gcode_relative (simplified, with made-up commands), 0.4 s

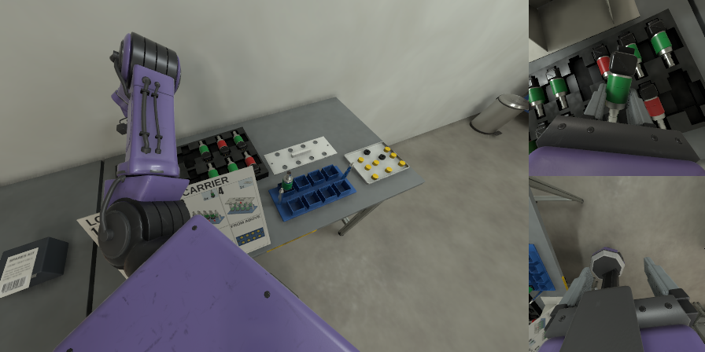R 459 -420 332, 0 0 -100, -33 -95 0, 94. L 206 630 131, -29 -43 -86, -52 82 -23, 37. Base. Head 38 56. Camera 107 44 668, 44 34 -83, 61 -79 0

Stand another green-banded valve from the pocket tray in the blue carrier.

T2 G91 G1 X63.4 Y-87.0 Z33.9 A-16.8 B-17.8 C-24.5 S0.2
